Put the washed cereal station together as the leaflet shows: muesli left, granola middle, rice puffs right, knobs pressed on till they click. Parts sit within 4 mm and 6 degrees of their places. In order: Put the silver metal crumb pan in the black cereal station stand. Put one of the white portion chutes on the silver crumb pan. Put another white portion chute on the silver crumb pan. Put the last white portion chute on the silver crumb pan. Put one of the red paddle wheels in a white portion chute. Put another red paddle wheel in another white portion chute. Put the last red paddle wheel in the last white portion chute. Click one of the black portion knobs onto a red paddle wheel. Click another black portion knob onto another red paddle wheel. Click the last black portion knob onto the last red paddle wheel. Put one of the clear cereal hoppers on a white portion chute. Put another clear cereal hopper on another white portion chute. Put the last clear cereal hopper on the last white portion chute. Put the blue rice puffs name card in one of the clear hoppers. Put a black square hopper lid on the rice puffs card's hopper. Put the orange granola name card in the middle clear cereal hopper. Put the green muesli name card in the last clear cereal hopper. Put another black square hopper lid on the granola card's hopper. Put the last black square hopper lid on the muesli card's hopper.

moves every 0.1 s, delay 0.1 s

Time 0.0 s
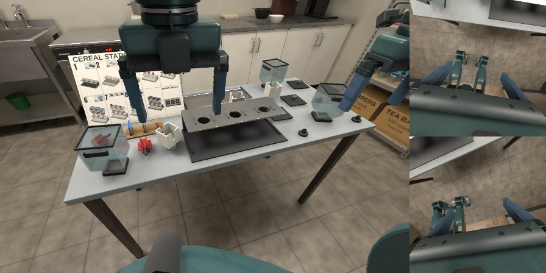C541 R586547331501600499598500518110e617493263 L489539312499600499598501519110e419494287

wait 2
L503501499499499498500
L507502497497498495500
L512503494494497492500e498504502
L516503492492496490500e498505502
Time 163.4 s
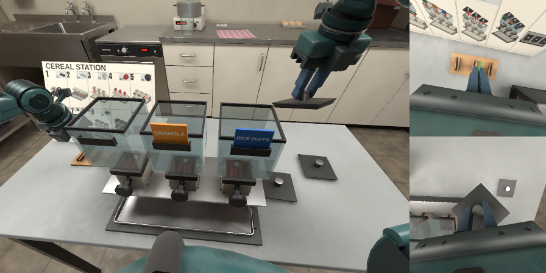C541 R555547343499599516598498518022e614514291 L405594355503595532599502486002e376538267

L520444482495522502500e500479498
L522443480495524502500e502478500
L522442480496525501500
L522442480497525500500
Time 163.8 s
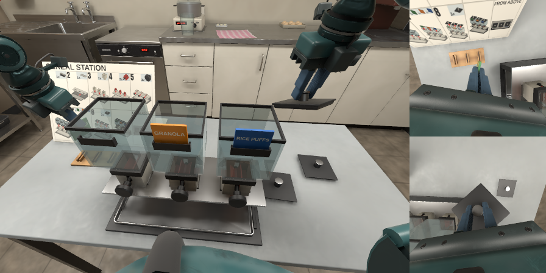C541 R555547343499599516598498518022e614514291 L413570347509597524589503455002e375529266

L522441480497525500500
L521442480497525500500
L522442480498525499500e511476507
L523445479499525498500e511476505
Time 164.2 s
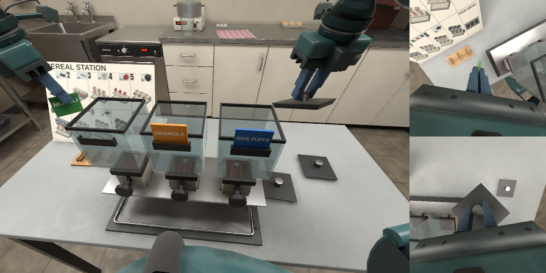C541 R555547343499599516598498518022e614514291 L422545339517597515567500426002e378520268

L525450477499525498500
L529462472499525497500
L534476468500525497500
L540491462501525496500
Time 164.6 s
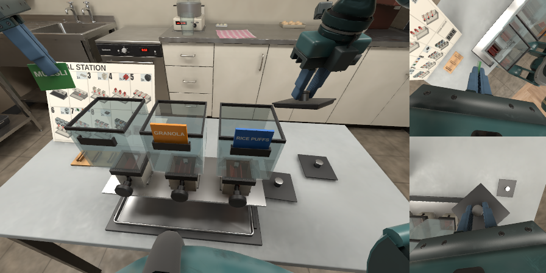C541 R555547343499599516598498518022e614514291 L433527328524597507536498407002e383512270

L543503459501524496500e498502499
L540508460501522495500e498503499
L536508465501519495500
L526507475500513496500
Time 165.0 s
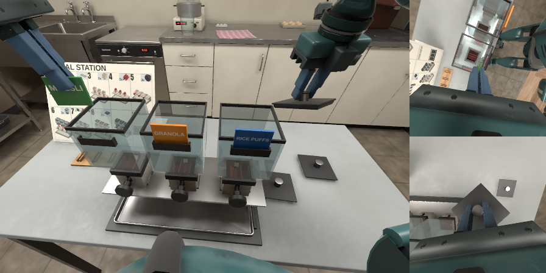C541 R555547343499599516598498518022e614514291 L450527311531595500503499400002e382512270

L517505485500508498500
L508502493500504499500
hold
hold
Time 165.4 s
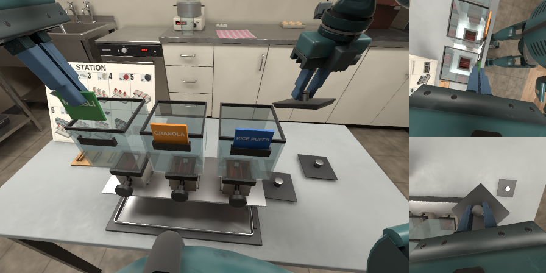C541 R555547343499599516598498518022e614514291 L456529305533594496492499400002e383513271

L500500500
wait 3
L498503498500500503500
L497506496501500507500
L498508495501500510500
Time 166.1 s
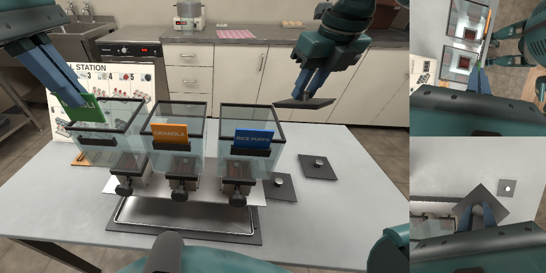C541 R555547343499599516598498518022e614514291 L456529305531595496492499400002e383513271

L500510497501500511500
L502511500500500508500
L502509503500500505500
L500509503
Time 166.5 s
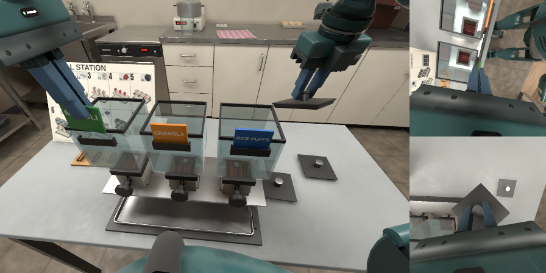C541 R555547343499599516598498518022e614514291 L456533304518598497492499400002e385511273

L500508503
L501508501
L502507500
L502505500500500497500
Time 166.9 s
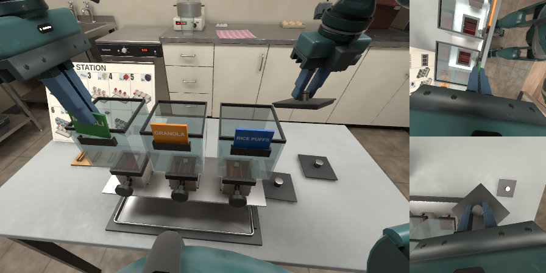C541 R555547343499599516598498518022e614514291 L456537305517599497492499400002e386512274

L501503500500500493500e492506493
L499503499499500490500
L497505499499500489500
L497505500500500492500
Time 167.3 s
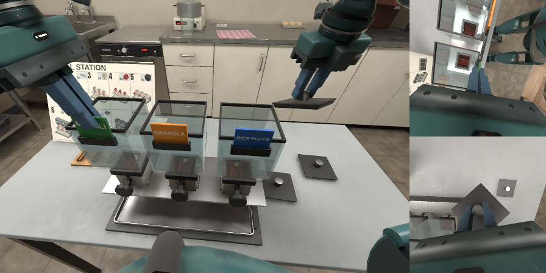C541 R555547343499599516598498518022e614514291 L457538305527596496492499400002e383515272

L497505500500500495500
hold
hold
hold
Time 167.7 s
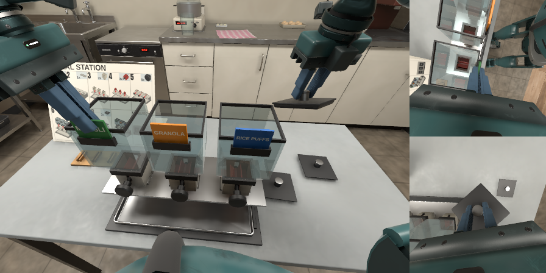C541 R555547343499599516598498518022e614514291 L456540305534594496492499400002e379519269

R496495498501497501500 L500500500500500500515
R491488495502494503500
R483478490503490505500 L500499500
R476469486504486506500 L500498500
R470461483506482507500 L500496500
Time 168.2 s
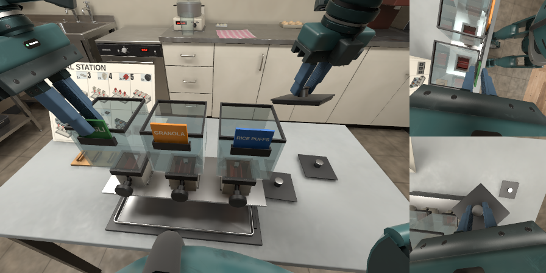C541 R551542341494598519597501526022e614513291 L456540305534594496492499400017e379519269

R466459480507480508500e493483499 L500494500
R461464476508480508500 L499488499
R458472474510480507500 L496482498500499501500
R455483472511479507500 L488480496499497502500
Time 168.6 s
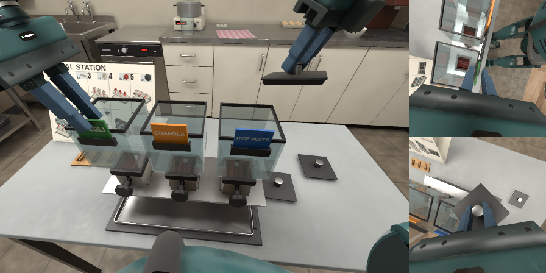C541 R537526332478594524585507552022e611507291 L456537305534594496492499400017e380518270

R455494472511480507500 L478483492499495503500
R459504475511482507500 L466492488500493505500
R468510480510486505500e499500501 L458503485500492506500e481504469
R480512488508490504500 L454515483499490507500e478510463
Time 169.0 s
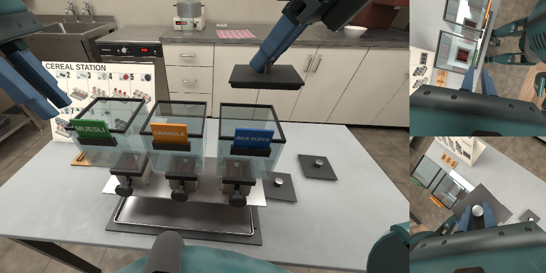C541 R519522321461587530567504575022e608505293 L447530302530595498499498400017e377516265

R489510493505493503500 L455524483499489507500e479515461
R496506498 L461529486500490507500
L468528489500492506500
R500500500 L478521492500494504500
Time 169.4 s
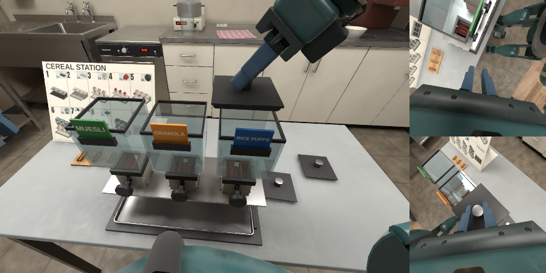C541 R513526317454583532558500582022e609506293 L429539295520598501513499401017e369521249

L486514495500496503500
L493506498
hold
hold
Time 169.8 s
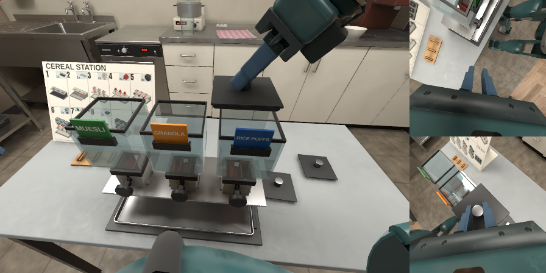C541 R513526317454583532558500582022e609506293 L422546292516599503520500402017e366525242

L500500500
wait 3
R504503497
R507506495501500500500
R509511494
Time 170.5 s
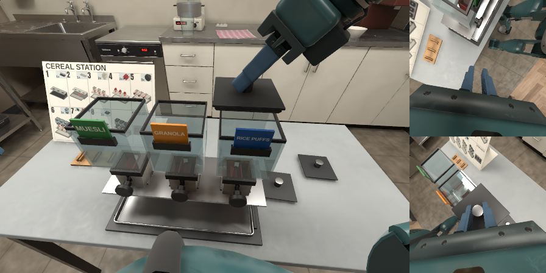C541 R514527317454583533558500582022e610506293 L422546292516599503519499402017e366525242

R508514494501499499500
R505515496
R502515498
R500514499
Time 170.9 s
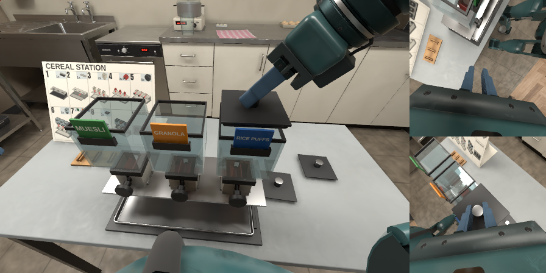C541 R516533315455583533557498582022e613510290 L422546292516599503519500402017e366525242

R500511499500501500500
R500508499
R500506500
hold
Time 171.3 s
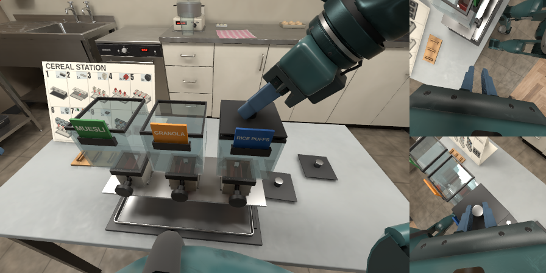C541 R516537314455583534558498582022e614512290 L422546292516599503519500402017e366525242

hold
hold
R500500500500500500512
hold
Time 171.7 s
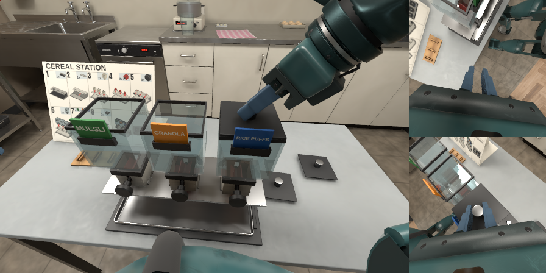C541 R516538314454583533558499582022e614512290 L422546292516599503519500402017e366525242

R500499500
R500498500
R500495500
R500492501
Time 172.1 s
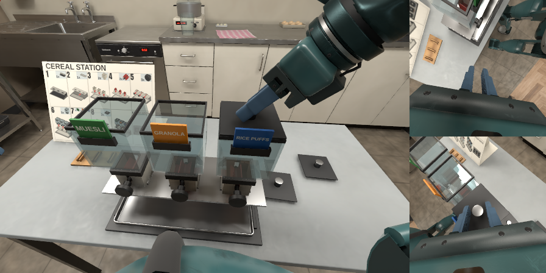C541 R516537314454583533558499582034e614512290 L422546292516599503519500402017e366525242

R502486501501498499500
R507480503501496497506
R518479508502489494500
R529484514502482490500e507504493
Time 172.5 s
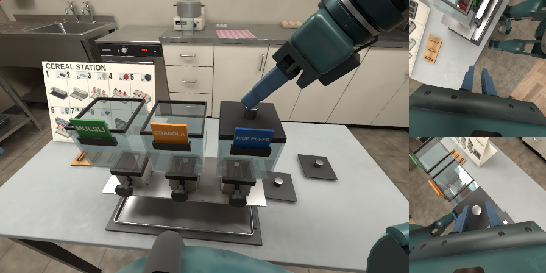C541 R518531315456584532554496584040e613511290 L422546292516599503519500402017e366525242

R539499518503473486500
R543515519503466483500
R538534516502462483500
R531548512501460484500
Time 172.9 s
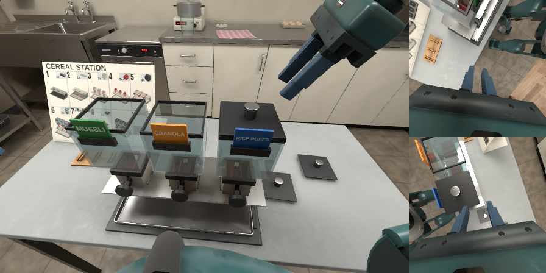C541 R535532323463591518513486598040e617515288 L422546292516599503519500402017e366525242

R525559508500459486500
R521565506499458489500e503518501
R518567505498458491500e501516503
R518567505497457493500e498517507
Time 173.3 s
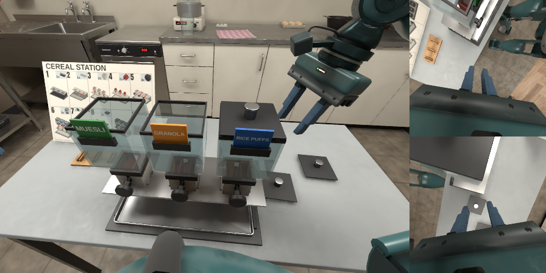C541 R545558326476597497453491588040e619524288 L422546292516599503519500402017e366525242

R518566505495458496500e496516509
R518565505493458498500
R516559504493462500500
R514550504493468501500
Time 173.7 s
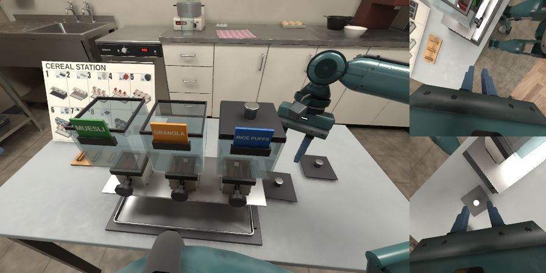C541 R552585327490597476411501545040e617531292 L422545292516599503519500402017e366525242

R510536503495477501500
R506523502497485501500
R503510501499493501500
R501503500
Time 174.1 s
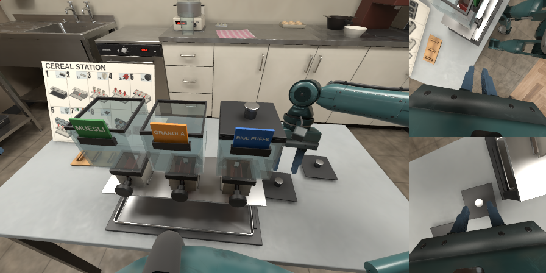C541 R556599328497594467401502516040e614536297 L422545292516599503519500402017e366525242

hold
R500500500500500500500
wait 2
R499506498
R498513496500499500500
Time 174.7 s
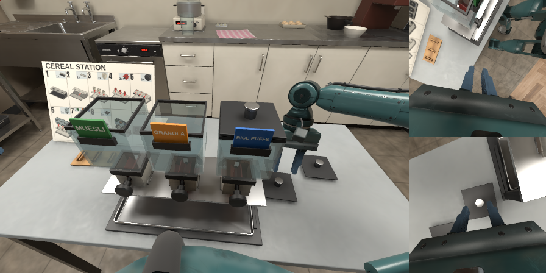C541 R556600328497594467401502515040e614536297 L422545292516599503519500402017e366525242

R498520495
R498523495500499501500
R498522497e498505502
R499519499e497503503
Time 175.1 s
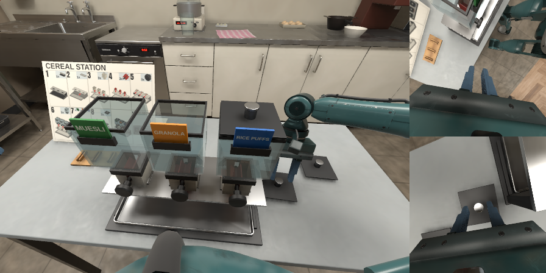C541 R556608326496594467401501514040e614539297 L422545292516599503519500402017e366525242

R500514500500500500500
R501509500
R500504500
hold
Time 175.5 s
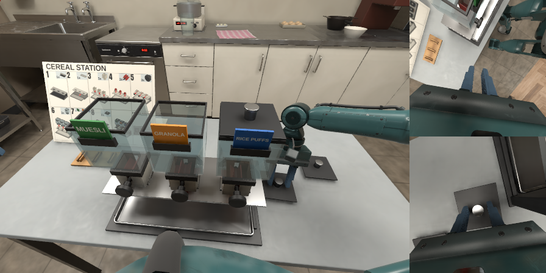C541 R556614326496594467401501514040e613541298 L422546292516599503519500402017e366525242

hold
R500500500500500500477
hold
hold
hold
